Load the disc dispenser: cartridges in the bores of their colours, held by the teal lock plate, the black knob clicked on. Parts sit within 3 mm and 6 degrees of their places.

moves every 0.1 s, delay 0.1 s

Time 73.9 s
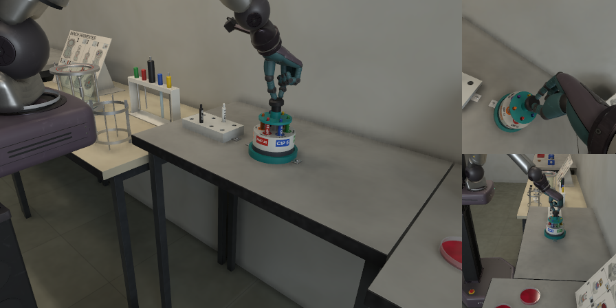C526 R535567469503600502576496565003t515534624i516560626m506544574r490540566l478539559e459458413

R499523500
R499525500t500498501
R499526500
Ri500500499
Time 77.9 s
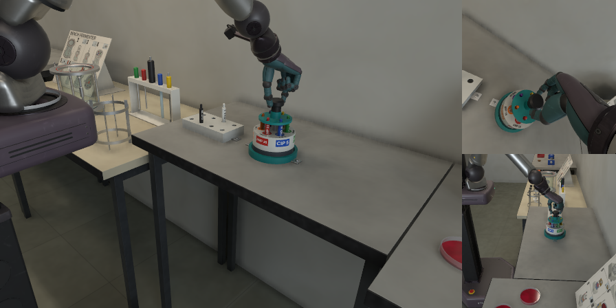C526 R535571469503600502576497565023t515520624i515572626m507543569r490540561l478540555e461460413

Rt500494500i500507500m500500502r500500502l500500502
Rm500500503
R499500499t500498500m500500504r500500502
Ri500501500r500500502l500500502
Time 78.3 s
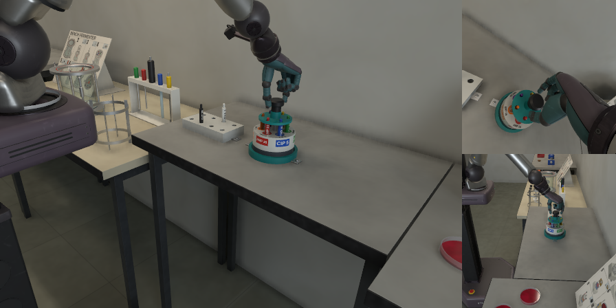C526 R535571469503600502576497565031t515515624i515578626m506543572r490540563l478540557e461460413

R499495499t500490500i500510500r500500502
R499487499t500480500i500520500m500500501r500500502
R497476499
R494466498r500500501l501499501
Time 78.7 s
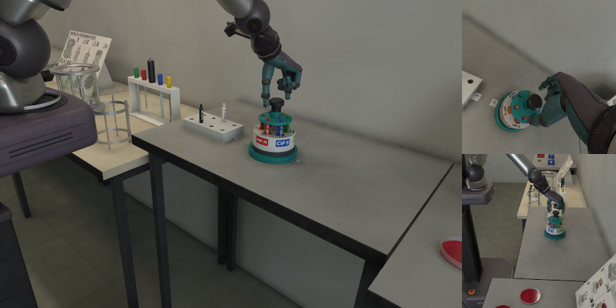C526 R535567469503600502576497565056t515499625i515596626m506543574r490540565l478540559e458458413

R487461495
R479459490
R471462487
R467467485
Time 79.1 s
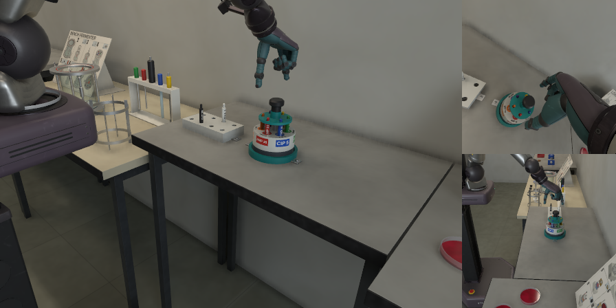C526 R529553466503600502576496565061t515495624i515598626m506543574r490540566l479539560e445450411

R469476486
R477485489
R485493494
R493497497
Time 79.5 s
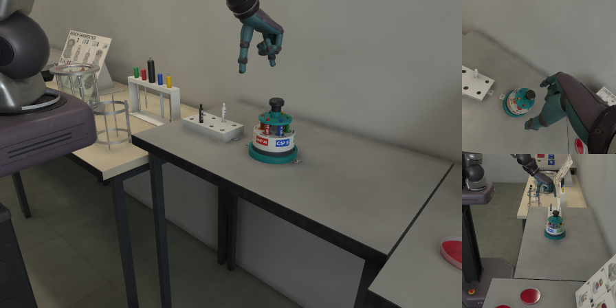C526 R520546461503600502576496565061t515495624i515598626m506543574r490540566l479539560e434446408

hold
hold
hold
hold
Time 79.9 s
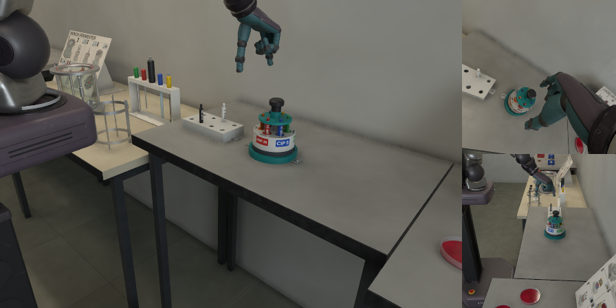C526 R520546461503600502576497565061t515495624i515598626m506543574r490540566l479539560e433446408

hold
hold
hold
hold
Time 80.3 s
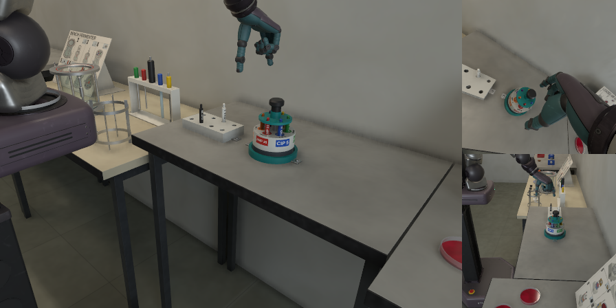C526 R520546461503600502576497565061t515495624i515598626m506543574r490540566l479539560e433446408

done
